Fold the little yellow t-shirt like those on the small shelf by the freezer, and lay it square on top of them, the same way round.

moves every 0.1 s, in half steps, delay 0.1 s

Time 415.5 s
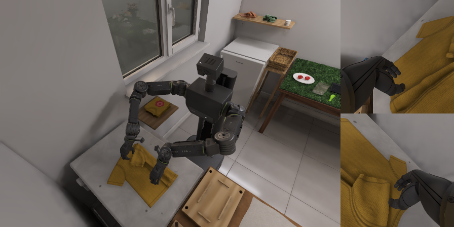C547 R430738380509599510438514423029t513520604i517561605m504561605r489561602l476563592e445674469 L474736344500600501563499578026t513479604i517440605m503440605r490438602l476437592e563674362

R500492457507500496500t500498500i501500500m500499500 L518480449
R499492460507500496500 L516482453
R500494466504500495500i500501501m500501501 L514484458
R501494472 L512488467
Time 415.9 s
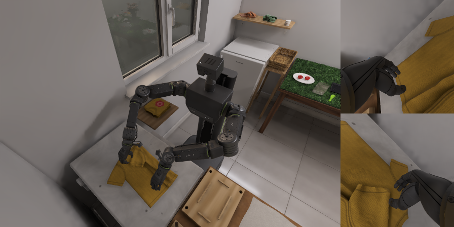C547 R429737373512598515438519423029t513519604i518560605m504560605r489561602l476563592e448676460 L476733336500600501563499578030t513482605i517439605m504439605r490438602l476437592e566675360

R501496481502500499500 L508490477
L506494490
hold
R501498502500500500500
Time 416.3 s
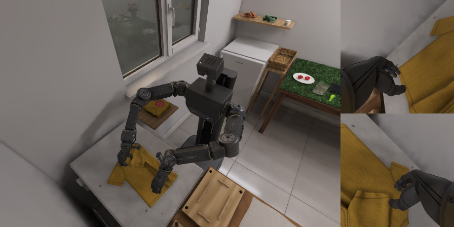C547 R429737370513598516439521424030t513518604i518561606m504561606r489561602l476563592e451678455 L477732332500600501562499578030t513482605i517439605m504439605r490438602l476437592e567675359

hold
hold
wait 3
R504496503
hold
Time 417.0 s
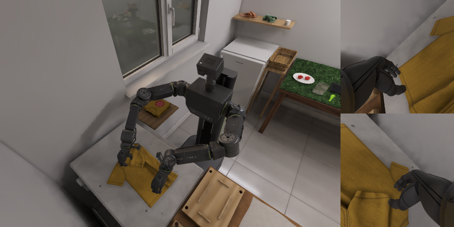C547 R429737370513598516439521424030t513518604i518561606m504561606r489561602l476563592e451678455 L477732332500600500562500578030t513482605i517439605m504439605r490438602l476437592e567675359

hold
R502498504
hold
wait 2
B503500500
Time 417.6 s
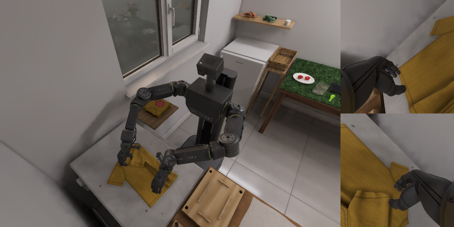C547 R429736370513598516439521424030t513518604i518561606m504561606r489561602l476563592e451678455 L477732332500600500562500578030t513482605i517439605m504439605r490438602l476437592e567675359

B512500500
B525500500
L498504496500500500500 B535500500
B540500500
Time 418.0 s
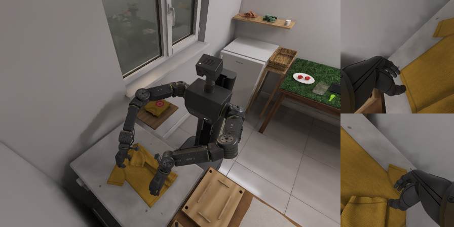C547 R425736366513598516439520424030t513518604i518561606m504561606r489561602l476563592e448678451 L473731327500600500563500578030t513482605i517439605m504439605r490438602l476437592e564675356

B538500500
L505494504 B530500500
B517500500
hold
